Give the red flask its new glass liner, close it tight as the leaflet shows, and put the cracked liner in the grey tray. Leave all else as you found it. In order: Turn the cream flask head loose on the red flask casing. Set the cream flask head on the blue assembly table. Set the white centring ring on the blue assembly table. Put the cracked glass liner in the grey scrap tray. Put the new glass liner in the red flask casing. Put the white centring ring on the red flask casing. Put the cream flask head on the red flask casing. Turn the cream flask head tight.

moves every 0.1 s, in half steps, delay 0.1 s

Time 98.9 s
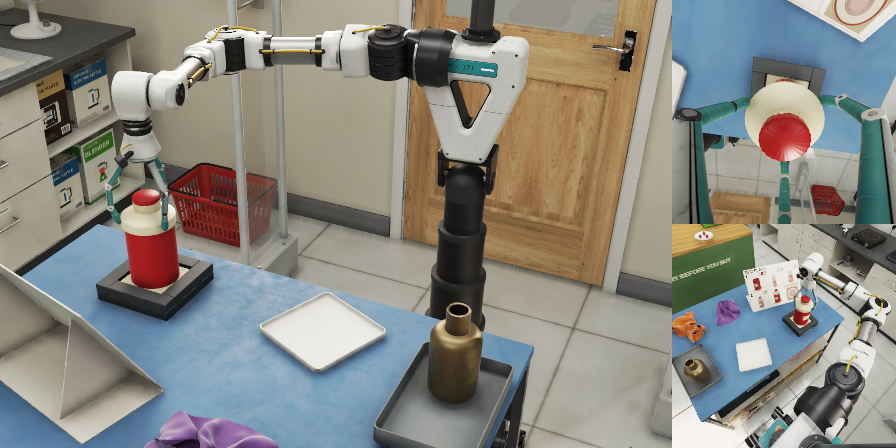C530 R396740666500600500434500575112t500439699i555530699m447533699e436674749

R500496502500536502500
Rt500525499i463486497m530477497
R500496502500514500500t500527498i460487496m529475496
Rt500528498i456486495m530473496
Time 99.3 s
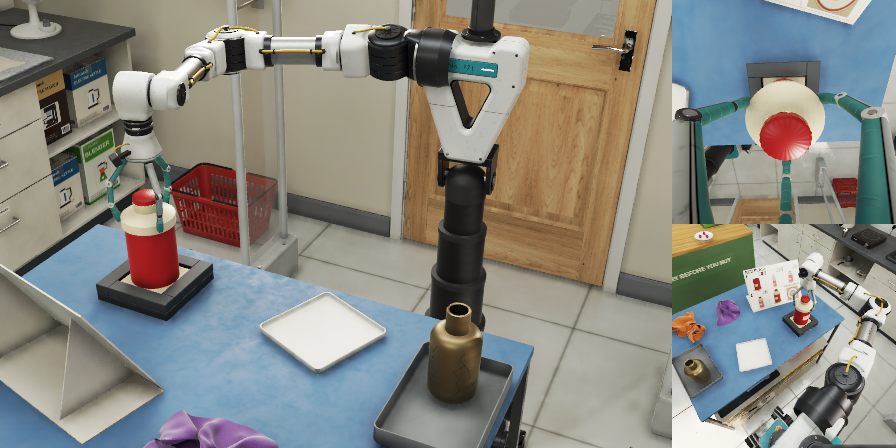C530 R397740666500600500447500585112t500439699i558528700m449535699e436674749

hold
Ri458489496m529472496
hold
Rt500514500i479494500m514486500
Rt500499500i500499500m501500500
Ri501500500m499501500
Rt500499500i501501500
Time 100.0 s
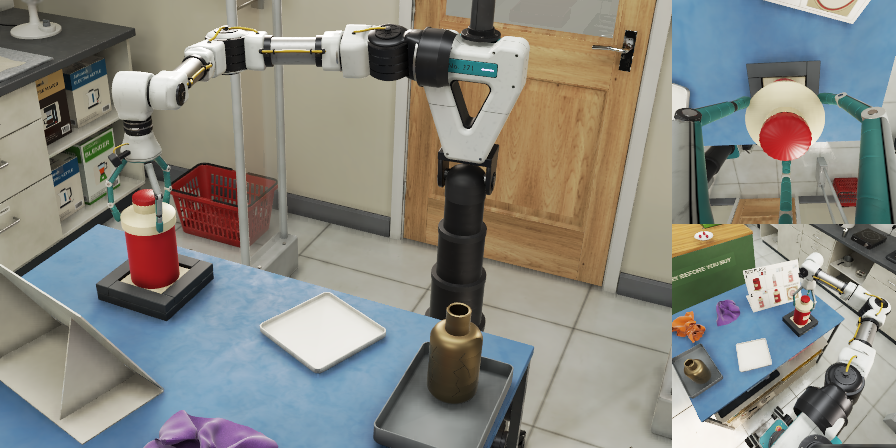C530 R396740666500600500448500585113t500438699i558528700m448535700e436674749

R502490502t500499500i502502500m499500500e498494498
R502476500t500499500i502502500m498501500e498490494
R502450500t500492500i506506500m491502500
R504418502t500485500i510509500m485504500
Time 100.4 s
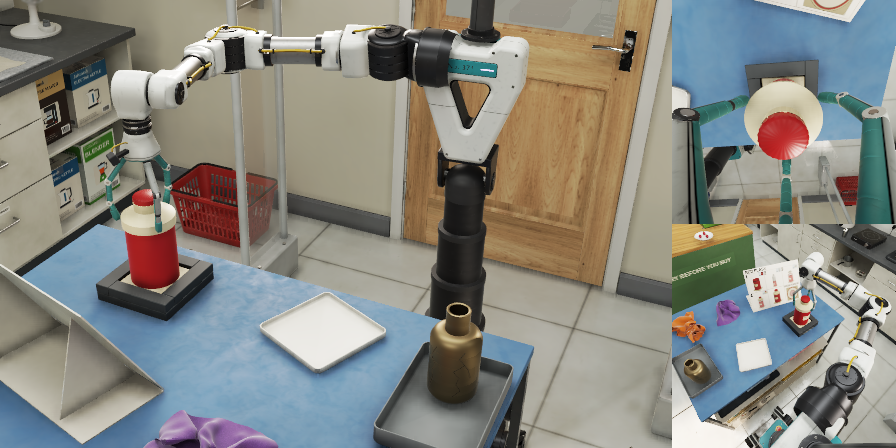C530 R396739666500600500450500586119t500435699i560530700m446537699e436673749

R508394502t500485501i512510500m485504500
R512378504t500492501i506506500m492502500
R526380512i501502500
R548392524
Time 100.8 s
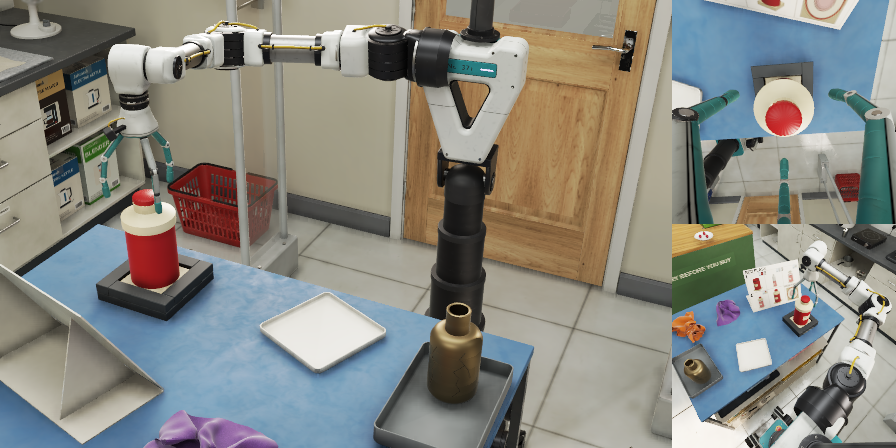C530 R396723666500600500450500587151t500418700i572541700m430541700e436670748

R558414530i499500500
R552438528
R536462518
R520482510
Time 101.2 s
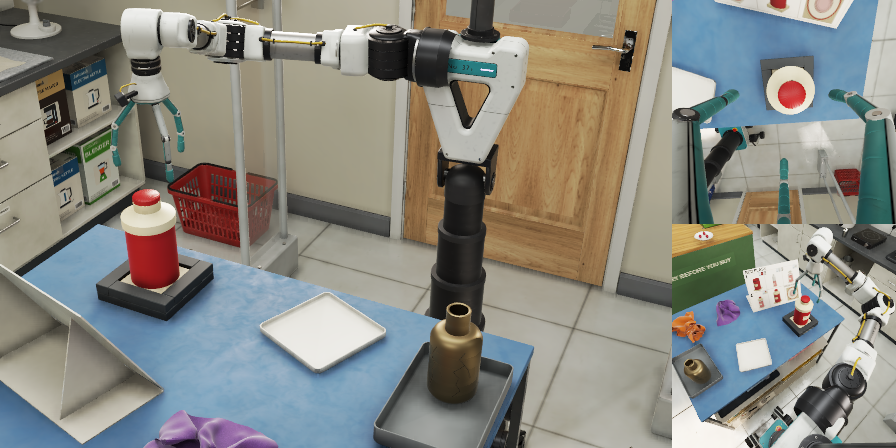C530 R404708670500600500450500587150t500418700i571541700m430541700e436668750

R510492504
R506496502500500500500
hold
hold
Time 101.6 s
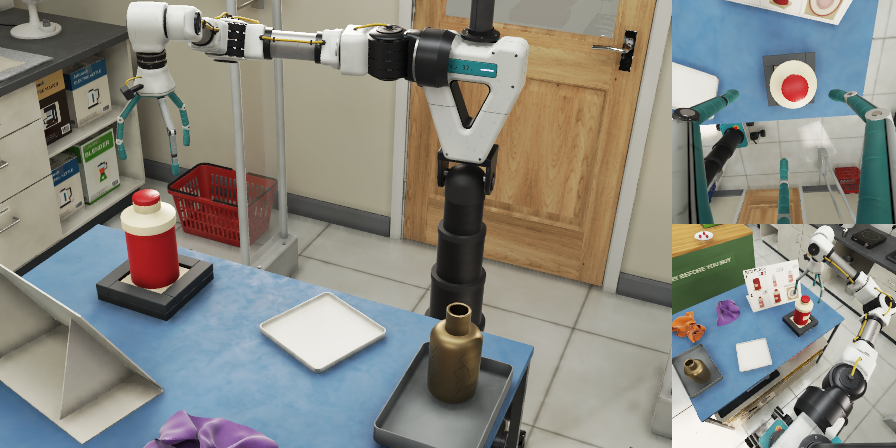C530 R406706671500600500450500587150t500418700i571541700m430541700e437668751

hold
hold
hold
hold
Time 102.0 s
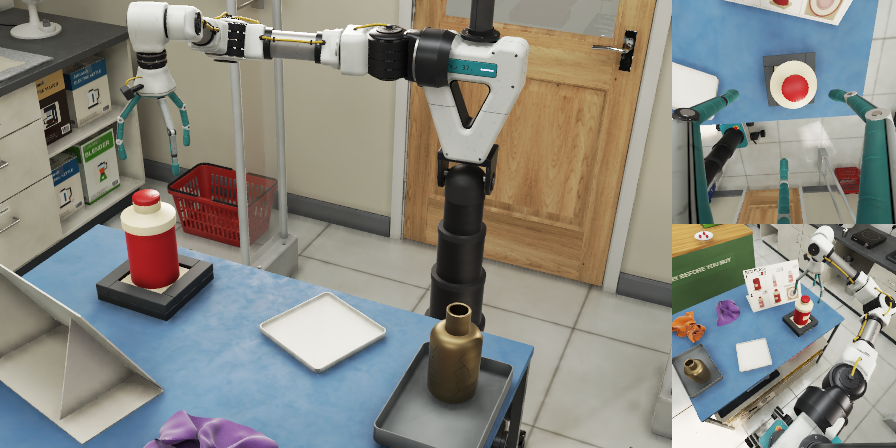C530 R406706671500600500450500587150t500418700i571541700m430541700e437668751

hold
hold
hold
hold
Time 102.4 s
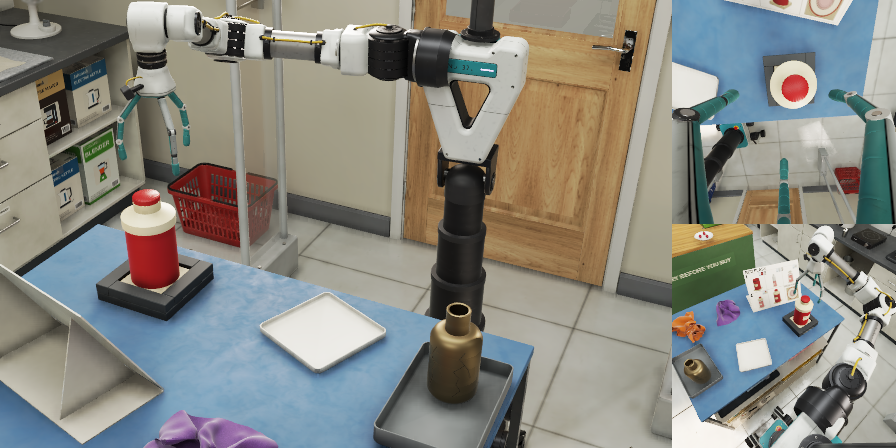C530 R406706671500600500450500587150t500418700i571541700m430541700e437668751

done
